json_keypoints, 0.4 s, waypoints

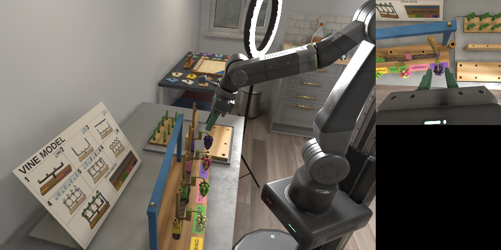R 370 -245 244, 27 -15 -95, -48 -88 0, 32. Base. Camera 742 434 692, -34 -79 -51, -93 37 4
{"arm": {"points": [337.3, -226.6, 358.2, 382.8, -221.7, 244.2, 357.8, -267.3, 244.2]}, "base": [0.0, 0.0, 0.000]}

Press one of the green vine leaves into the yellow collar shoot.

{"arm": {"points": [319.5, -273.8, 373.8, 361.4, -273.4, 259.4, 331.9, -303.1, 256.2]}, "base": [-0.2, 0.0, 0.000]}
